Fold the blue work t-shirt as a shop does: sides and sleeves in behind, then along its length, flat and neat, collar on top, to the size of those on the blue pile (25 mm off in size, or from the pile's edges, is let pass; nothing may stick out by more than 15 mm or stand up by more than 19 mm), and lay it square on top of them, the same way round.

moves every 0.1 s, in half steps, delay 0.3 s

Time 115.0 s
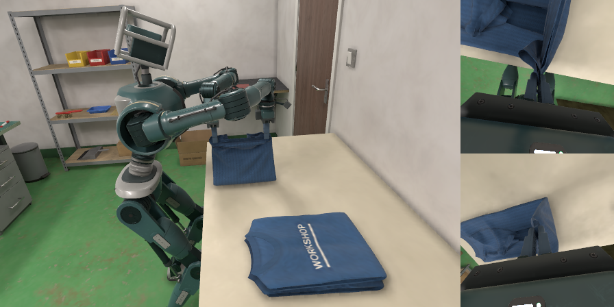C526 R531620532500600500504500400007e499561464 L478620530500600500504500400005e496568602

B500541501
B501541501
B501540500
B500538500
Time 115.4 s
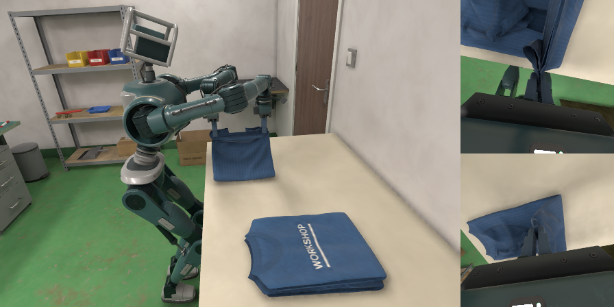C526 R531620547500600500504500400007e499561477 L478620545500600500504500400005e496568615

B500537500
B500535500
B500533500
B500531500
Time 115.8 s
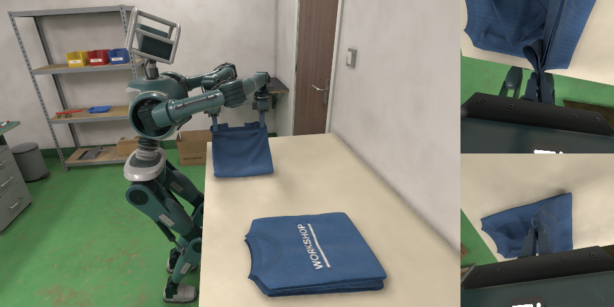C526 R531620564500600500504500400007e498561494 L478620561500600500504500400005e495568631

B500529500
B500526500
B500524500
B500521500
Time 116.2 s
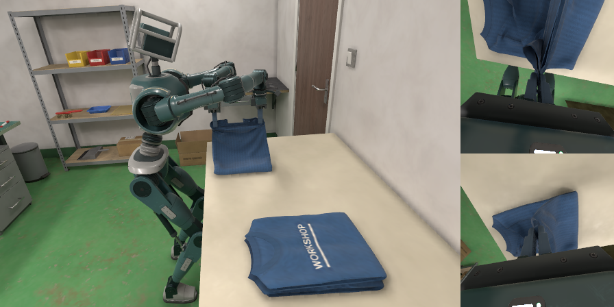C526 R530620578500600500504500400007e498561508 L477620575500600500504500400005e495568645

B500518500
B500514500
B500511500
B500507500
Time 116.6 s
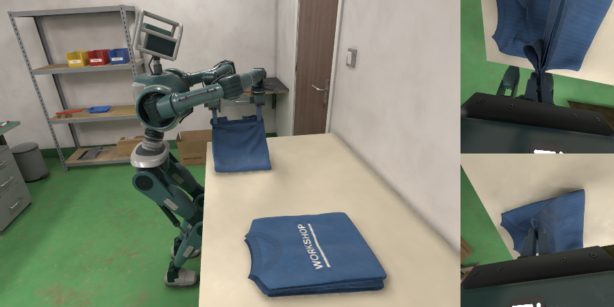C526 R530620588500600500504500400007e498561520 L477620585500600500504500400005e494568657

B500504500
hold
hold
hold
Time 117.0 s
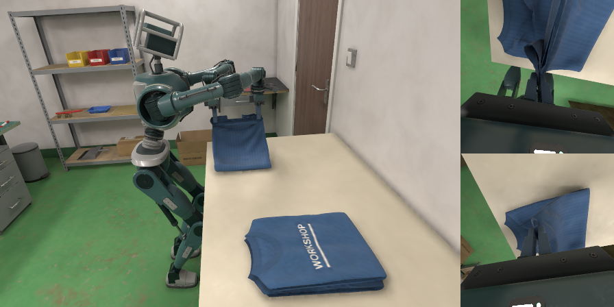C526 R530620591500600500504500400007e497561523 L477620588500600500504500400005e494568660

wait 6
R499508502498500499500 L499508502498502499500
R499518506496502498500 L498518506497502501500
R498528510496502500500 L498528510496502500500
R499532513494500499500 L499532513494500499500
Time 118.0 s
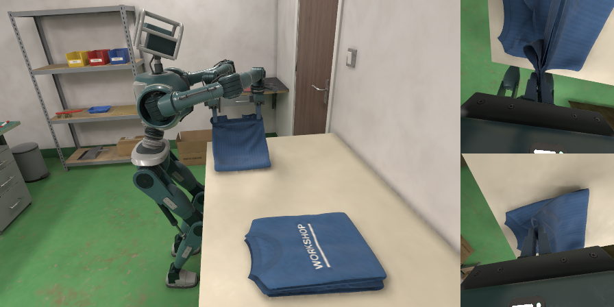C526 R530620591500600499504499400007e498561524 L477621589500600499503499400005e494569661

R498538514492500499500 L498536514491500501500
R497540516492500499500 L497538516491500501500
R498544521491500501500 L498544521491500501500
R497548523491500501500 L499546523491500501500
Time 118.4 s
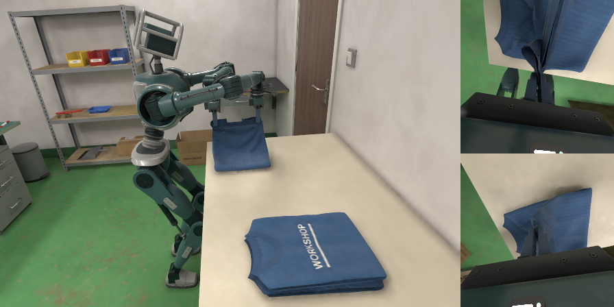C526 R529626594500600496503496400006e498563527 L476626590500600496503496400005e494572664

R498550525491500501500 L498548525491500501500
R497550527492500499500 L497548527489500500500
R499550528490500498500 L497550527489500500500
R498550530489500500500 L499550528489500500500
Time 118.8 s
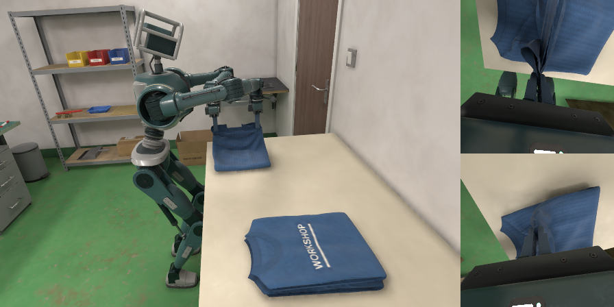C526 R529635598500599489503489401006e499568534 L476636595500599490503490401005e492579672

R500548530489500500500 L499548528491500501500
R499548528492500499500 L499546528491500501500
R499544528492498499500 L499544528491500501500
R500542526492498499500 L500542526491500501500
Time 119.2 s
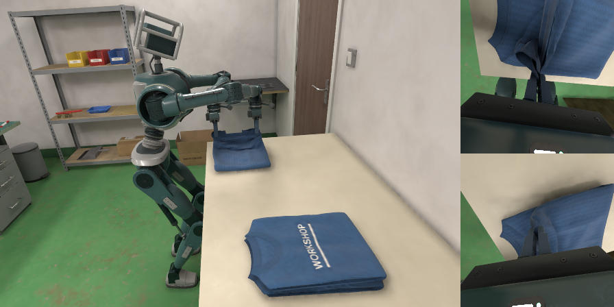C526 R528646604500598482503482402006e499574545 L475646601501598482503482402005e488587683

R500538526492500499500 L501538524491500501500
R499536522494500499500 L499532522492500499500
R500530520496500500500 L499528517494500499500
R500524515496500498500 L500524515
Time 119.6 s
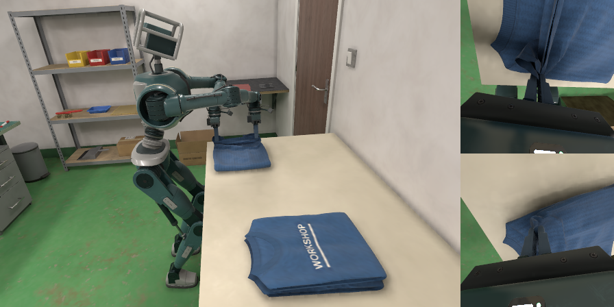C526 R528655609501597476503476403006e497580556 L475655607500597476503476403004e480593693

R501514509 L501514509498500499500
R501504503498500499500
hold
hold
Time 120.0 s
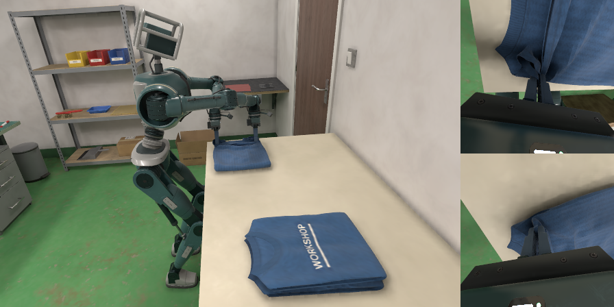C526 R528661613501596473503473404006e493586564 L475661611501596473503473404004e474596699

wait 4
R501500498 L501500498 B500501500
R500500496 L502500496 B500502500
R501500494 L501500494 B500504500
R501500492 L499500491 B500505500
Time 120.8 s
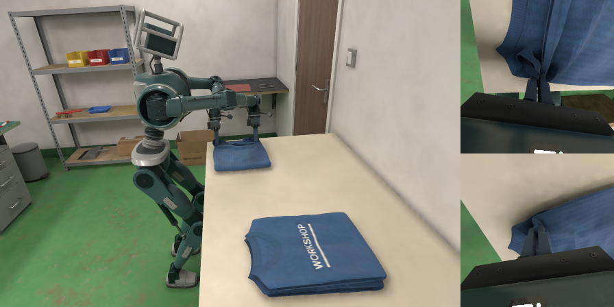C526 R528661613501596472503472404006e493587565 L475661610501596473503473404004e474596699

R502500490 L500500489 B500505500
R501500487 L501500487 B500506500
R500500485 L500500485 B500507500
R500500485 L500500485 B500508500
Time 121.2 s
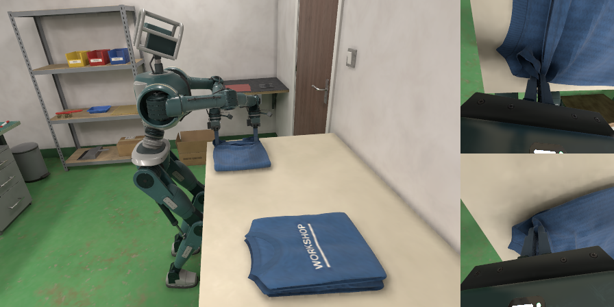C526 R528661613501596472503472404006e494586565 L475661611501596473503472404004e475597699

R501500483 L501500483e516498483 B500509500
R500500480 L502500481 B500510500
R501500478 L500500480 B500511500
R501500478 L499500478 B500511500
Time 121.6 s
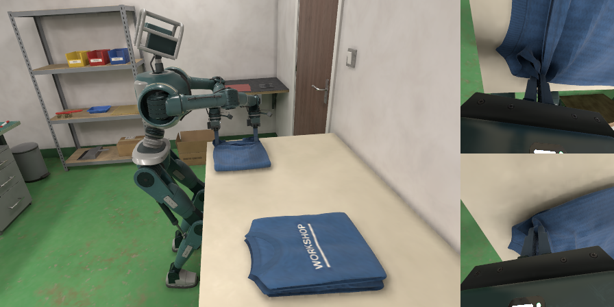C526 R528661613501596472503472404006e495585564 L475661610501596473503472404004e478597699

R501500477 L499500476 B500512500
R500502474 L500500474 B500513500
R501500472 L500500474 B500514500
R501500472 L501500472 B500515499
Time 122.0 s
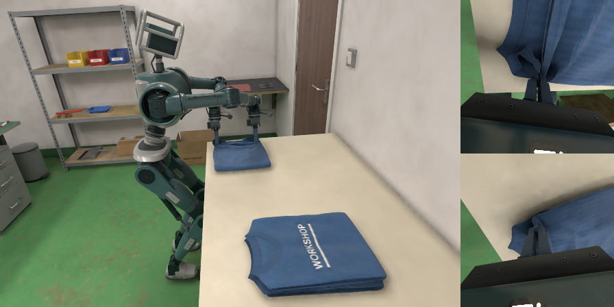C526 R528661613501596472503472404006e497584564 L475661610501596473503473404004e480598699

R502500470 L502500470 B500515499
R500502470 L500500470 B500516500
R500500470 L500500470 B500516500
R501500468 L501500468 B500516500
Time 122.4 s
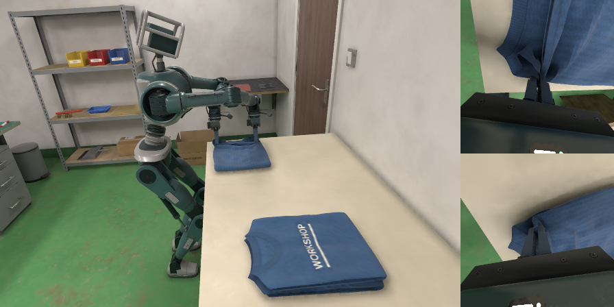C526 R528661613501596472503472404006e498583564 L475661611501596473503473404004e484599699

R502500466e503484473 L501500468 B500517500
R502500466e503484473 L500500465 B500517500
R501500468e503492468 L502500466 B500518500
R502500466e503496468 L500500465 B500518500
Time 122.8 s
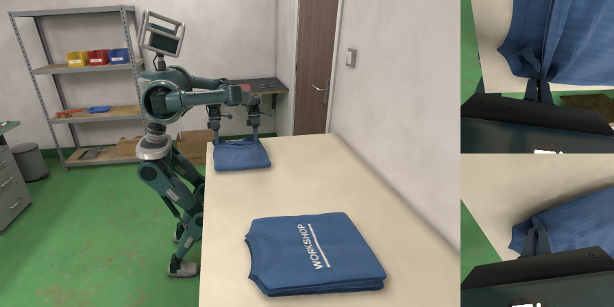C526 R528661613501596472503472404006e499581564 L475661611501596473503473404004e487600699

R501500463 L500500465 B500518500
R501500463 L500500465 B500518500
R502500466 L500500465 B500518500
R502500466 L502500466 B500518500
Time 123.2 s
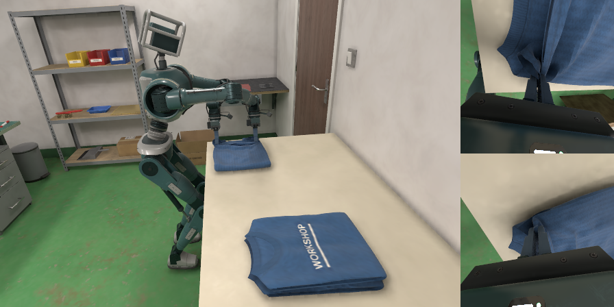C526 R528661614501596472502472404006e499579565 L475661611501596473503473404004e489602699

R500500465 L500500465 B501518499
R500500465 L500500465 B501518499
R502500466 L500500465 B500518500
R502500466 L502500466 B500517500
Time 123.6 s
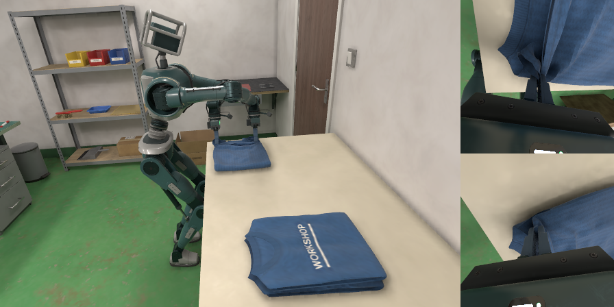C526 R528661614501596472503472404006e499578566 L475661611501596473503473404004e491602699

R502500466 L501500468 B500517500
R501502468 L501500468 B500517500
R501502468 L501500468 B500517500
R500500470 L500500470 B500516500
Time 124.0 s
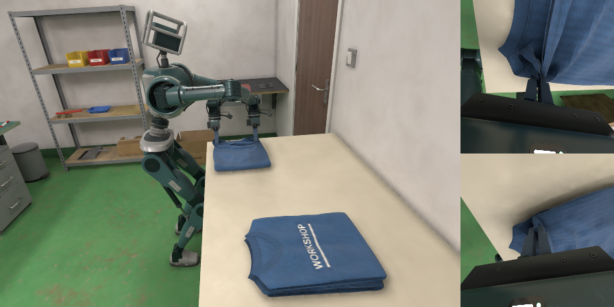C526 R528661614501596472502472404006e498576567 L475661611501596473503473404004e492603698

R502500470 L500500470 B500515500
R501500472 L499500471 B500514500
R501500472 L501500472 B500514500
R500500474 L500500474 B500514500
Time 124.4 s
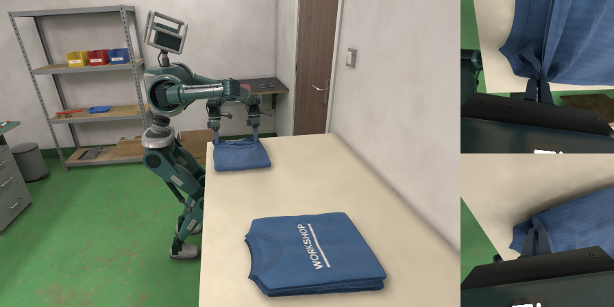C526 R528661614501596472502472404006e497576568 L475661611501596473503473404004e492604699

R499500476 L500500474 B500513500
R501500477 L501500478 B500512500
R501500477 L501500478 B500511500
R501500478 L501500478 B500511500
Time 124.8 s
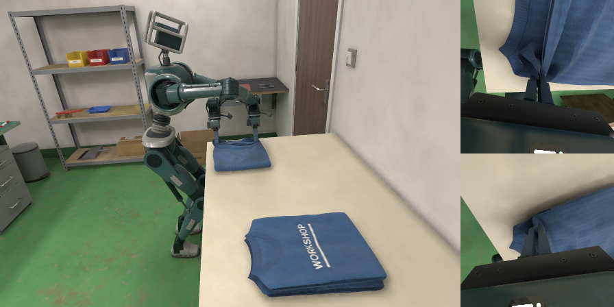C526 R528661614501596472502472404006e496575569 L475661611501596473503473404004e492604699

R501500483 L500498480 B500510500
R501500483 L501500483 B500509499
R500500485 L499500487 B500507499
R501500487 L499500487 B500507500
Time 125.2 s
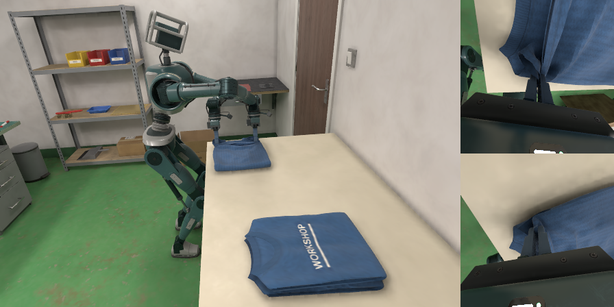C526 R528661614501596472502472404006e495575570 L475661612501596473503473404004e491604699

R500500489 L500500489 B500506500
R501500492 L499500491 B500505500
R501500494 L499500493 B500504500
R501500494 L501500494
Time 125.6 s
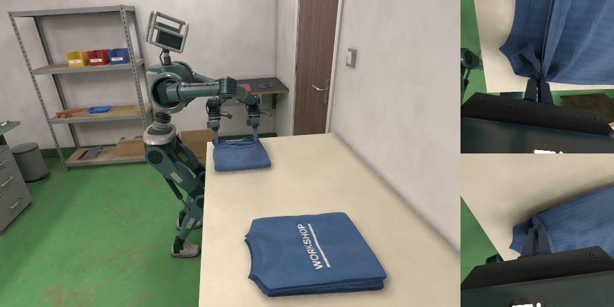C526 R528661614501596472502472404006e494575571 L475661612501596473503473404004e491604699

B500502500
L499500497
hold
L500500500
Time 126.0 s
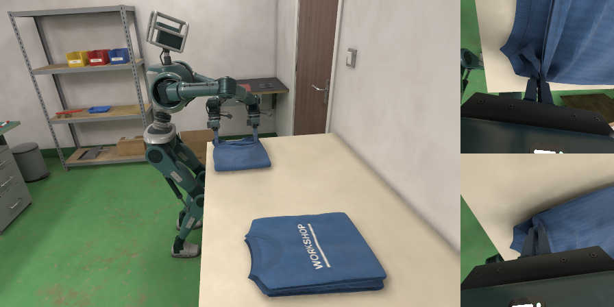C526 R528661614501596472502472404006e493574571 L475661612501596473503472404004e490604700

hold
hold
R500500500
hold
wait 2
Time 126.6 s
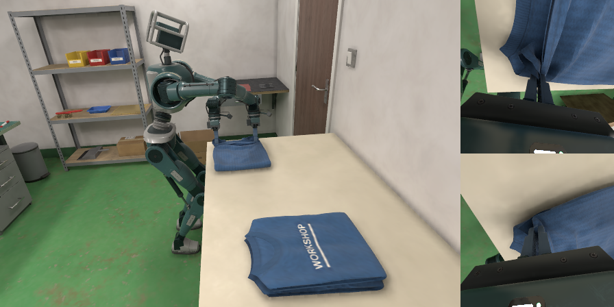C526 R528661614501596472502472404006e493574571 L475661612501596472503472404004e490604699

hold
R500500500494500499500 L500500500494500499500
R501500503487500499500 L497500501487500499500
R500500504483500499500 L499500502482500501500
R501500503480500500500 L499500502480500502500
R501500503476500501500 L499500502476500501500
R500500504474500500500 L498500504472500499500
R500500504472500499500 L498500504472500499500
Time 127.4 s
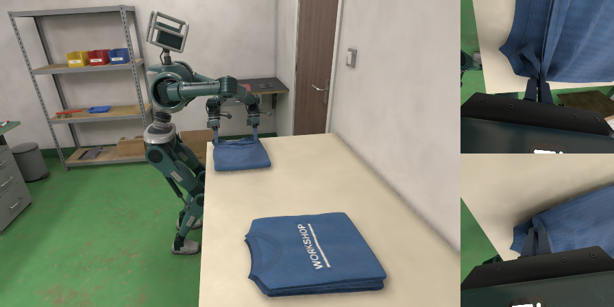C526 R528661615502594465502465406006e495574576 L475661612501594465503465406004e490605704

R501500503470498498500 L499500502470500500500
R500500504470498498490 L499500502470500500500
R499498506470500498500 L498500504470500500500
R499498506470500500500 L498498504470500500500
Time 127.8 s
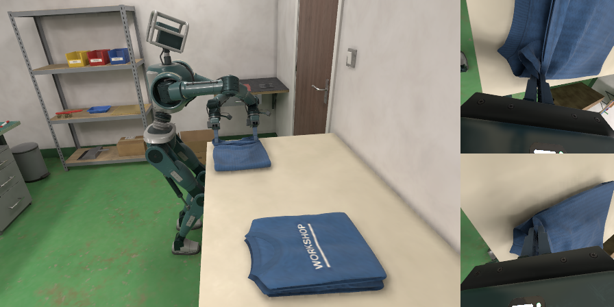C526 R528661615502586449502449414006e497575586 L475661613502586449503449414004e489611714

R500498504471500501500 L500498504471500501500
R502498505474498500500 L500498504474500500500
R500498504477498499500 L499498502477500499500
R500500504481500498500 L499498502480500500500
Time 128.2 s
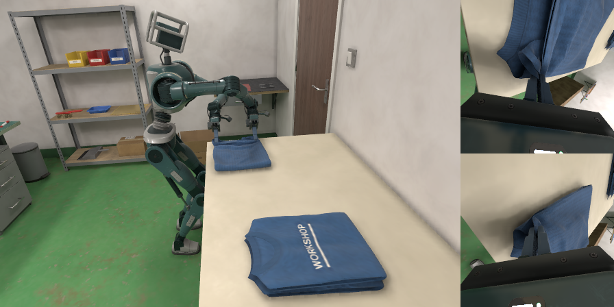C526 R528660616502573431502431427005e498579598 L475661613503573431503431427004e485618725

R501500503486500498500 L501498503485500500500
L501498503
R500498500497500501500
R500500500
